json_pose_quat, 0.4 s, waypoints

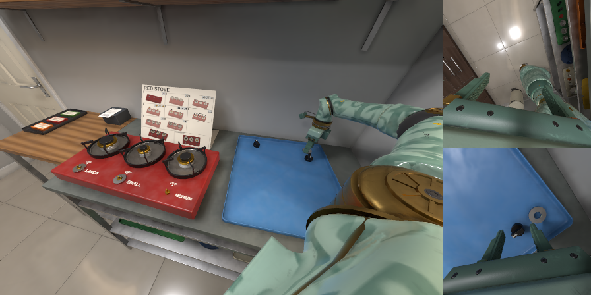R 270 -721 67, 0 0 -100, 9 -100 0, 53. L 356 353 284, 0 0 -100, 0 -100 0, 110. Base. Head -41 40. Camera 132 -56 519, 58 -50 -64, -65 -76 0
{"right": {"position": [0.270, -0.721, 0.067], "rotation": [0.001, -0.999, -0.046, -0.002], "gripper": 0.053}, "left": {"position": [0.356, 0.353, 0.284], "rotation": [0.000, -1.000, 0.000, 0.000], "gripper": 0.110}, "base": [0.000, 0.000, 0.000], "head": [-0.709, 0.697]}

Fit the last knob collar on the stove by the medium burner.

{"right": {"position": [0.271, -0.720, 0.067], "rotation": [0.000, -0.999, -0.046, -0.002]}, "left": {"position": [0.357, 0.354, 0.283]}, "base": [-0.007, -0.006, 0.000]}
